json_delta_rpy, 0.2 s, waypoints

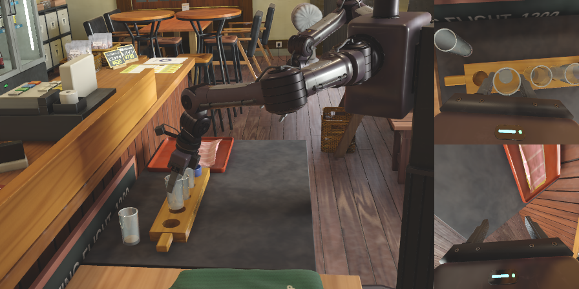R 497 -145 155, 50 1 -87, 87 4 50, 80. L 496 478 115, 36 10 -93, 28 -96 0, 52. Base. Camera -366 1539 744, 52 -78 -35, -84 -54 -5

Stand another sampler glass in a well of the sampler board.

{"right": {"position": {"x": 0.2, "y": -0.1, "z": 0.0}, "rotation": {"roll": 0.1, "pitch": -0.1, "yaw": -0.1}}, "left": {"position": {"x": 0.4, "y": 0.1, "z": -5.2}, "grip": 0.38}}
